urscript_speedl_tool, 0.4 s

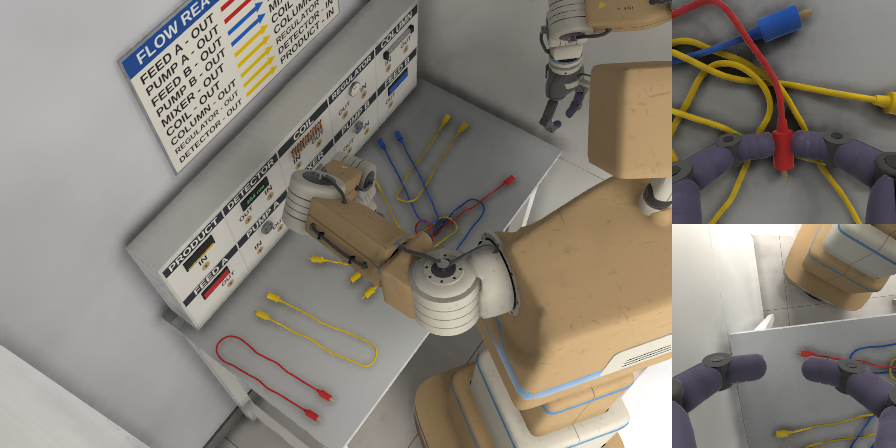R 366 1159 883, 14 98 -15, -73 0 -68, 22, tips 0 -20 130, 0 19 130. L -14 1388 695, 21 97 -15, -61 1 -79, 7, tips 0 11 129, 0 -12 130. Base. Camera 1390, -7 86 50, 100 9 0

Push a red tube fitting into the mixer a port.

speedl(in_tool([-0.001, 0.000, 0.000, 0.00, 0.00, 0.00]), a=5) # right
rq_move(209) # right
set_thumb([0.000, 0.000, 0.000]) # right
set_index([0.000, 0.000, 0.000]) # right
speedl(in_tool([-0.002, 0.000, -0.001, 0.00, 0.00, 0.00]), a=5) # left
rq_move(255) # left
set_thumb([0.000, -0.019, -0.015]) # left
set_index([0.000, 0.024, -0.024]) # left
set_base([0.000, 0.000, 0.000])
